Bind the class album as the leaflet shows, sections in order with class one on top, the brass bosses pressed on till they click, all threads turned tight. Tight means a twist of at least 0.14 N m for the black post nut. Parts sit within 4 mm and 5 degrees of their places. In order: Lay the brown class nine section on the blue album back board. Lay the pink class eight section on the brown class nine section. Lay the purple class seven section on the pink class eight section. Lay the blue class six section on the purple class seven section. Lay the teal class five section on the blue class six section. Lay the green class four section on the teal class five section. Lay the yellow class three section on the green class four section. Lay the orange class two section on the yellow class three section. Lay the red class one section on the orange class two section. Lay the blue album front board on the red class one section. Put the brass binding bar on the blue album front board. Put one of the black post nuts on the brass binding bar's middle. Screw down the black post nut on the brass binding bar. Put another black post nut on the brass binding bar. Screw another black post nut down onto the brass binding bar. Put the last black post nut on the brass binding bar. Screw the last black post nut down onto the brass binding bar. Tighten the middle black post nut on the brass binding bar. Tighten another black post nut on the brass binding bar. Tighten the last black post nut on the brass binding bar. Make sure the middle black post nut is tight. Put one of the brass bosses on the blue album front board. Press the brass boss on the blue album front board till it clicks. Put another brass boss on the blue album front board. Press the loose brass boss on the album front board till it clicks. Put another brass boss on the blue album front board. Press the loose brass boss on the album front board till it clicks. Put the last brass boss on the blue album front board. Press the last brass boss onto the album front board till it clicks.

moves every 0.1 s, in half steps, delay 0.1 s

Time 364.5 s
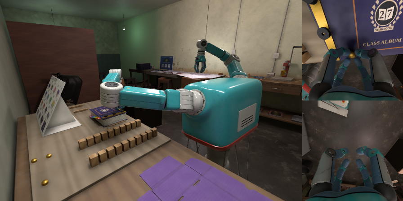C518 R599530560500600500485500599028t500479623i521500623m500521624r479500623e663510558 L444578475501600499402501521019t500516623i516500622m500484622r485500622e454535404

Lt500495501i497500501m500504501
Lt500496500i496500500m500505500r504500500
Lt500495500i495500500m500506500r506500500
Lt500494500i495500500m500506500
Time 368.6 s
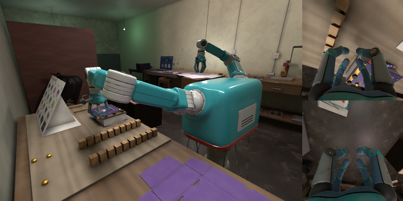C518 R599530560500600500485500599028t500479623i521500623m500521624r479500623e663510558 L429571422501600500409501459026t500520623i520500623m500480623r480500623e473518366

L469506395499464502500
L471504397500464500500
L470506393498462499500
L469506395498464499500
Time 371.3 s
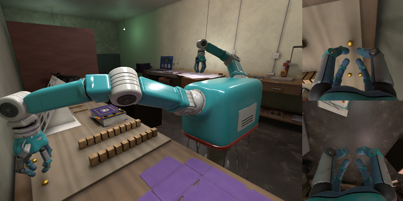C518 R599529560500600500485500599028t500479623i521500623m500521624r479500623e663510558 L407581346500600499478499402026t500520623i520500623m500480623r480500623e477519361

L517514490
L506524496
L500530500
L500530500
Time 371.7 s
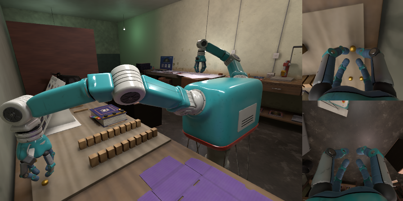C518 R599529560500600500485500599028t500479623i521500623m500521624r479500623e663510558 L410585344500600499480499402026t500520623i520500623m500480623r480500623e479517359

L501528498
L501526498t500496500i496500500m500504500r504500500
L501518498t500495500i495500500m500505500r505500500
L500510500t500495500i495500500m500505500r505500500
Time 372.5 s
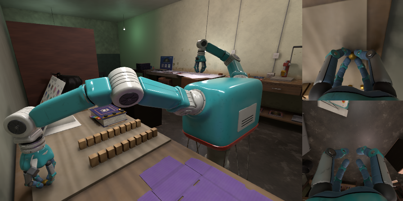C518 R599530560500600500485500599028t500479623i521500623m500521624r479500623e663510558 L410592344500600499480499402015t500514624i514500624m500485624r485500624e478519360

Lt500495498i494500497m500507497r506500497
Lt500491496i489500494m500512494r512500494
Lt500489495i485500492m500516492r515500492
L503502499
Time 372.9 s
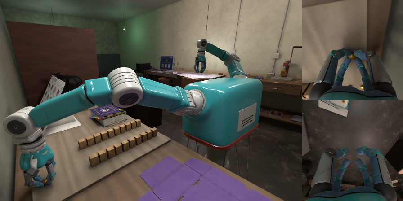C518 R599530560500600500485500599028t500479623i521500623m500521624r479500623e663510558 L410592344500600499480500402013t500513623i513500623m500486623r486500624e478519360

Li487500493
L503496499
L503490499
L501482498e505502493
L499472502500502500500
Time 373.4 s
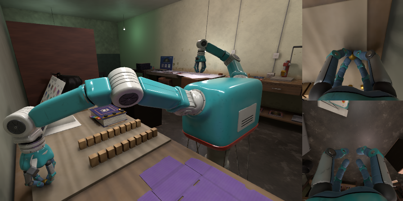C518 R599530560500600500485500599028t500479623i521500623m500521624r479500623e663510558 L410592344501600499480500402013t500512623i512500623m500486623r486500623e478519360

L502460512500512500500
L505452526500528500500
L508460559502550501500
L511472591502570501500
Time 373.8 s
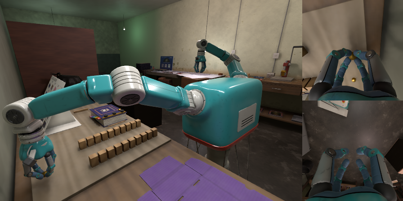C518 R599529560500600500485500599028t500479623i521500623m500521624r479500623e663510558 L410584347501600499470500405013t500512623i512500623m500486623r486500623e480517358

L513480605500578500500
L514482609500580500500
L515482607502580501500
L515482607502580501500
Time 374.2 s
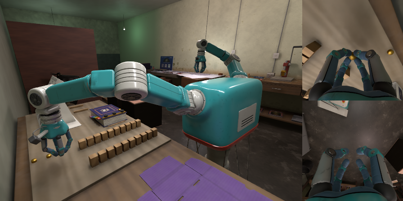C518 R599530560500600500485500599028t500479623i521500623m500521624r479500623e663510558 L413580369501600499424500434013t500512623i512500623m500486623r486500623e483514358

L515482607502580501500i488499494m499515493r514499493
L513484607502580501500
L513484607500580500500
L515482607500580500500i488499494m499515492r514499493
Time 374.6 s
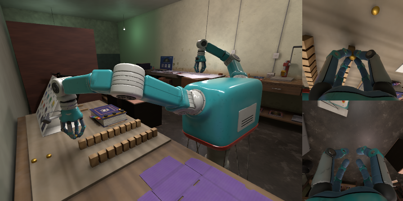C518 R599530560500600500485500599028t500479623i521500623m500521624r479500623e663510558 L415577392501600500401501489013t500512623i512500623m500486624r486500623e480516360

L515482606502578501500i488499494m499515492r514499493
L513482605502580501500i488499494m499515492r514499493
L513484607502580501500i488499494m499515492r514499493
L513484607502580501500i488499494m499515492r514499493
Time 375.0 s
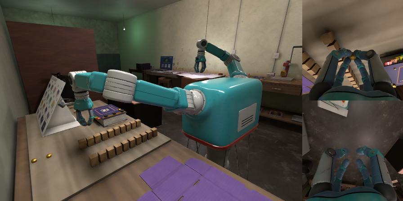C518 R599529560500600500485500599028t500479623i521500623m500521624r479500623e663510558 L418573415500600499412501547013t500512623i512500623m500486624r486500623e472520367

L515482607502580501500i488499494m499515492r514499493e455526564
L513482605500578500500i488498494m499515492r514498493e458522571
L513482600500576500500i488498494m499515492r514498493e463518576
L513488590502570501500i488498494m498515492r514498493e472512569
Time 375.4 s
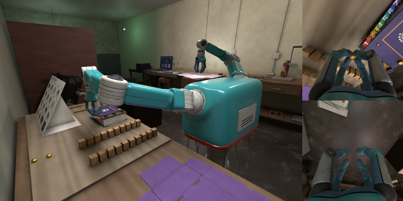C518 R599529560500600500485500599028t500479623i521500623m500521624r479500623e663510558 L420571436501600500447500585013t500512623i512500623m500486624r486500623e462526380

L510500565502554501500i488498494m498515492r514498493
L506512537502534501500i488498494m498515492r514498493
L502512516500516500500i489498494m498515492r514498493
Li489498494m498515491r514498493
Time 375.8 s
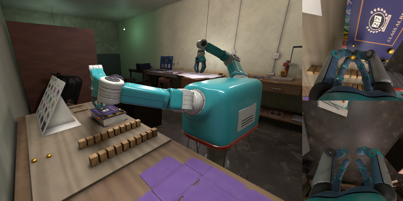C518 R599530560500600500485500599028t500479623i521500623m500521624r479500623e663510558 L423571453501600500492500600013t500512623i512500623m500486624r486500623e458528391

Li489498494m498515491r514498493
L501496498502500501500i489498495m498515492r514498493
Li489498495m498515492r514498493
Li489498495m498515492r514498493
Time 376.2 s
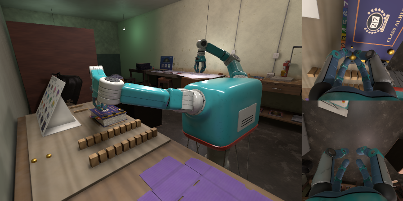C518 R599530560500600500485500599028t500479623i521500623m500521624r479500623e663510558 L422571454501600500494500600013t500512623i512500623m500486623r486500623e458529392

Li489498494m498515492r514498493
Li489498494m498515492r514498492
L502496496i489498494m498515492r514498493
Li489498495m498515492r514498493
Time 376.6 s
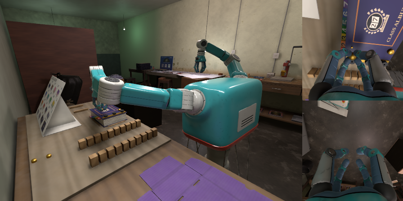C518 R599530560500600500485500599028t500479623i521500623m500521624r479500623e663510558 L422571454501600500494500600012t500512623i512500623m500486623r486500623e458529392

Li489498495m498515492r514498493
Li489498495m498515492r514498493
Li489498494m498515492r514498493
Li489498494m498515492r514498493
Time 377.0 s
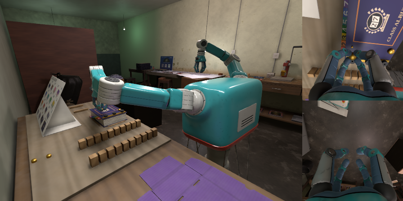C518 R599530560500600500485500599028t500479623i521500623m500521624r479500623e663510558 L422571454501600500494500600012t500512623i512500623m500486623r486500623e458528392

L497506501i489498494m498515492r514498493
L494520504i490498495m498515492r514498493
L494530504i490498495m498515492r514498493
L497528501i490498495m498515492r514498493
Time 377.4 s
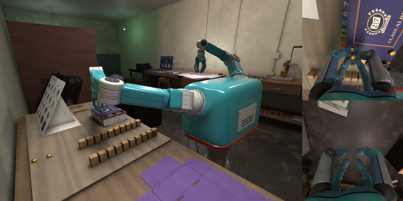C518 R599530560500600500485500599028t500479623i521500623m500521624r479500623e663510558 L422573454501600500494500600013t500512623i512500623m500486623r486500623e457529392

L501520498i490498495m498515492r514498493
L501512498i490498495m498515492r513498493
L501508498i490498495m498515492r513498493
L501506498i490498495m498515492r513498493
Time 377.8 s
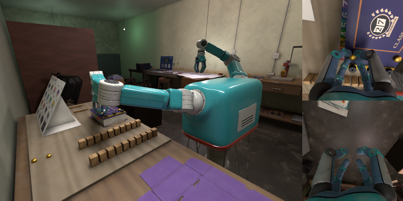C518 R599530560500600500485500599028t500479623i521500623m500521624r479500623e663510558 L421579455501600500494500600012t500512623i512500623m500486623r486500623e457531392

L501504498i490498495m498515492r514498493
L501504498i490498495m498515492r514498493
Li490498495m498515492r513498493
L500504500i490498495m497515492r513498493
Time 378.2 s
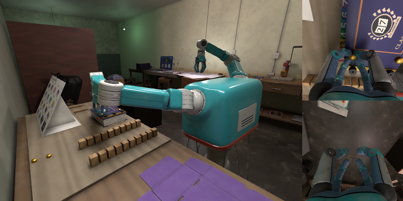C518 R599529560500600500485500599028t500479623i521500623m500521624r479500623e663510558 L421580455500600500494500600012t500512623i512500623m500486623r486500623e457531392

Li490497495m497515492r513498493
Lt499490495i490497495m497515492r513498493
Lt499490495i490497495m497515493r513497494
L503502499t500495498i495499498m499508497r507499497
L503500499t500501500i499500500m500501500r501500500
L503496499t500502500i501500500m500499500r499500500
L503494499t500502500i503500500m500497500r497500500
L503492499t500502499
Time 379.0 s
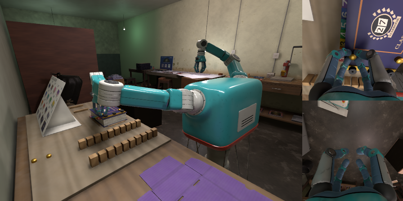C518 R599530560500600500485500599028t500479623i521500623m500521624r479500623e663510558 L421580455500600500494500600016t500514623i514500623m500485623r485500624e457531392

L501490498
L501492498t500501500
L501494498i501500500
Lt500497501i496500500m500504500r505500500
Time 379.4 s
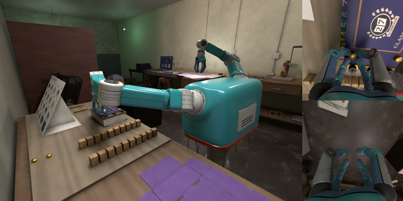C518 R599530560500600500485500599028t500479623i521500623m500521624r479500623e663510558 L422579455501600500494500600019t500516622i516500623m500483623r483500623e457531392

Lt500496500i495500500m500505500
Lt500495500i495500500m500505500r506500500
Lt500495500i499500500m500506500r506500500
Lt500496498i492500496m500508496r508500496
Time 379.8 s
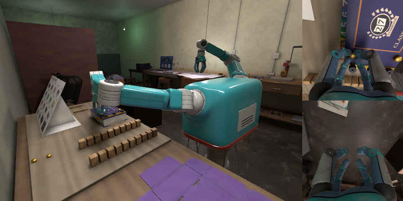C518 R599530560500600500485500599028t500479623i521500623m500521624r479500623e663510558 L422578454500600500494500600013t500513623i513500624m500486624r486500624e457531392

Lt500495496i489500494m500510494r509500494
Li490500495r508500495
Lt500494498i491500497m500507497r507500497
Lt500496499i491500496m500508497r508500497
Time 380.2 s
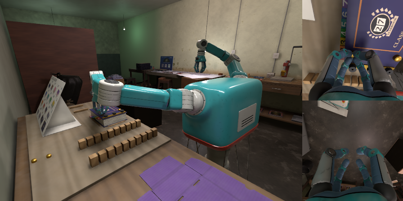C518 R599530560500600500485500599028t500479623i521500623m500521624r479500623e663510558 L422578454500600500494500600006t500510621i510500622m500490622r490500622e457531392

L501502498
L501504498m500508496r508500496
L501508498
L501510498
L501514498
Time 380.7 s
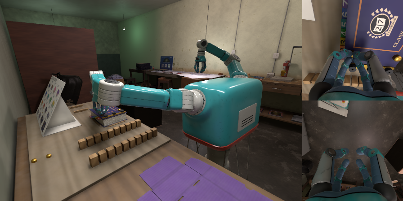C518 R599530560500600500485500599028t500479623i521500623m500521624r479500623e663510558 L422578454500600500494500600005t500508622i510500623m500490623r490500623e457531392

L501518498
L501520498
hold
L500520500
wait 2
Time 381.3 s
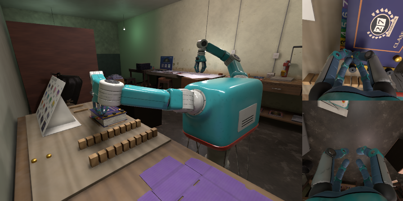C518 R599530560500600500485500599028t500479623i521500623m500521624r479500623e663510558 L422579454500600501494499600005t500508621i510500623m500489623r490500623e457531391

hold
L501514498t500498499i492500496m500507496r507500496
L501508498t500503500i499500498m500501498r500500498
L501502498t500509501i506500500m500494500r494500500
L503496499t500510502i509500501m500491501r491500501
L502486501t500510502i510500501m500491501r491500501
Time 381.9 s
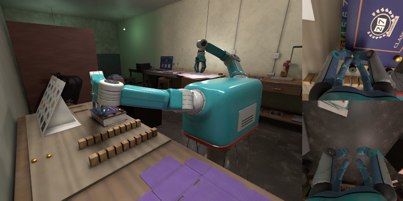C518 R599530560500600500485500599028t500479623i521500623m500521624r479500623e663510558 L422579454500600500494500600009t500511621i511500622m500489622r488500622e457531391

L500476500t500504501i506500501m500495501r495500501
L501472498i502500500
L502470496t500501500i501500500m500499500r499500500
L502466484500494500500m500499500
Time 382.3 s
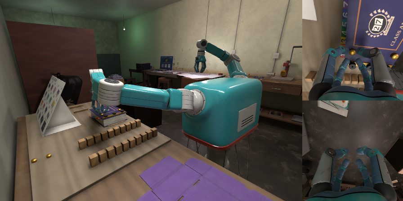C518 R599529560500600500485500599028t500479623i521500623m500521624r479500623e663510558 L422575454501600500494500600026t500520623i520500623m500481623r481500623e457530392

L505466465500486500500
L513478436500478500500
L517492410498472499500
L520498398498470499500
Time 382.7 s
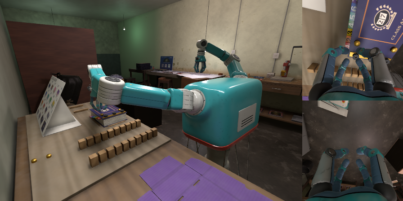C518 R599530560500600500485500599028t500479623i521500623m500521624r479500623e663510558 L423569447500600500485500599027t500521623i520500623m500480623r480500623e460527386

L521498396500470500500
L521498396500468500500
L521500396501468498500
L519500395501470498500
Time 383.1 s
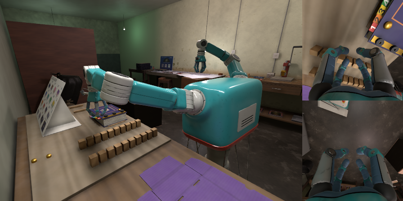C518 R599530560500600500485500599028t500479623i521500623m500521624r479500623e663510558 L426569428500600500466500594027t500521623i520500623m500480623r480500623e471520368

L518498397500470500500e566474445
L518498397498468499500
L518500397500468500500
L518500402500470500500
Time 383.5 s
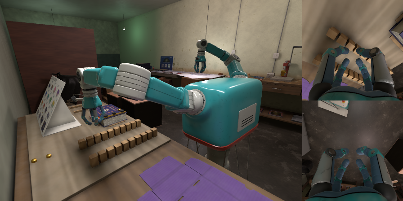C518 R599529560500600500485500599028t500479623i521500623m500521624r479500623e663510558 L431569403500600500442500582027t500521623i520500623m500480623r480500623e485514355

L516498412500474500500
L513498430498480499500
L509498452498486499500
L504498474500492500500e512504492
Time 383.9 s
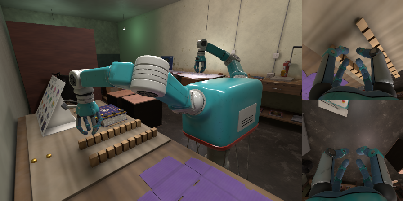C518 R599529560500600500485500599028t500479623i521500623m500521624r479500623e663510558 L434570384500600500428500569027t500521623i520500623m500480623r480500623e497510349

hold
hold
hold
hold
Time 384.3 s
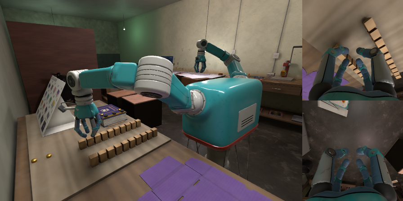C518 R599529560500600500485500599028t500479623i521500623m500521624r479500623e663510558 L435570381500600500425500566027t500521623i520500623m500480623r480500623e499511348

hold
B500500505
B500500518
L501498498 B500500537
R499496497 L502498494 B500501552
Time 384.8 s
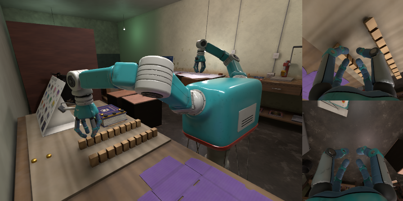C518 R597530560500600500483500599028t500479623i521500623m500521624r479500623e661510560 L436570379501600500424501565027t500521623i520500623m500480623r480500623e501511347

B500502556
L500498500 B500503552
B500504538
B501505519
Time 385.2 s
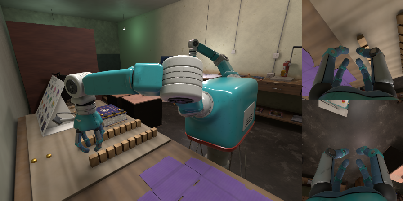C518 R582529559500600500471500596028t500479623i521500623m500521624r479500623e643510569 L446570358500600500416500555027t500521623i520500623m500480623r480500623e516510334

L499498502 B507506505
R503500499 B519507496
B533506486
R496500505 B545504474
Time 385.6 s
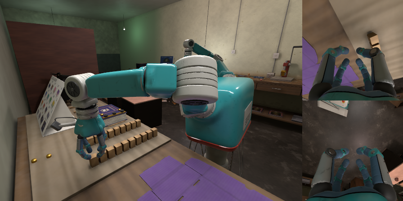C518 R573529560500600500464499593028t500479623i521500623m500521624r479500623e633510574 L451569350500600500413500549027t500521623i520500623m500480623r480500623e520510332

R497500507 L494498509 B554503469
B559502468
B559501469
B555500472
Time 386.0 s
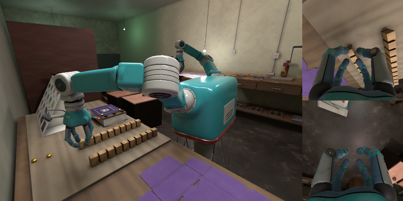C518 R556530576500600500465500594028t500479623i521500623m500521624r479500623e620510587 L431570368501600500414500550027t500521623i520500623m500480623r480500623e501511349

B547499476
B535498481
L507496494500500500500 B522498487
L507496494
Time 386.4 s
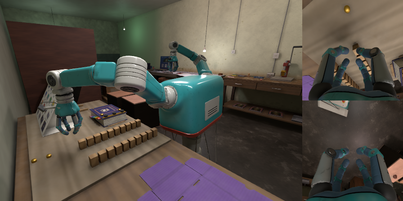C518 R547530589500600500469500595028t500479623i521500623m500521624r479500623e611510598 L414570387501600500416501554027t500521623i520500623m500480623r480500623e481511365

hold
hold
hold
hold
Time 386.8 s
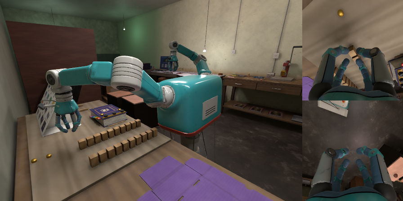C518 R547529591500600500471499596028t500479623i521500623m500521624r479500623e611510599 L411569391501600500417501555027t500521623i520500623m500480623r480500623e478510368

hold
hold
hold
hold
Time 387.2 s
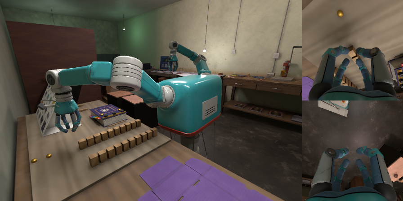C518 R547529591500600500471500596028t500479623i521500623m500521624r479500623e611510599 L410570391501600500417501555027t500521623i520500623m500480623r480500623e478510368

L489502491500516500500 B500500500
L474508483500532500500
L459514474500550500500
L448518468502564501500
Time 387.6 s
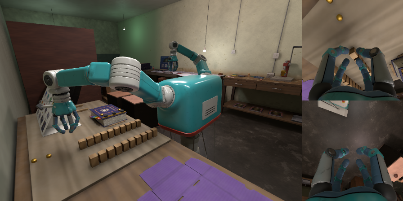C518 R547529591500600500471500596028t500479623i521500623m500521624r479500623e611510599 L408571389501600500423501564027t500521623i520500623m500480623r480500623e476511368

L444520462501572503500
L444520462499570502500
L449522466499566502500
L457524474499558502500
